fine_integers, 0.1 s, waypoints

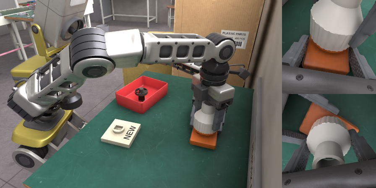R 553 -162 922, 0 0 -100, 55 -84 0, 69. L 557 -142 876, -19 -89 -42, -98 21 0, 71. Base. Camera 458 -662 1296, -16 84 -51, 99 16 -4
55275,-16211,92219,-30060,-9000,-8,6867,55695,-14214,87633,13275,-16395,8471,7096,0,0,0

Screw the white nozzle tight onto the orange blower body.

55300,-16411,92024,-30105,-9050,35,8067,55699,-14197,87623,13305,-16433,8464,5741,-14,7,1
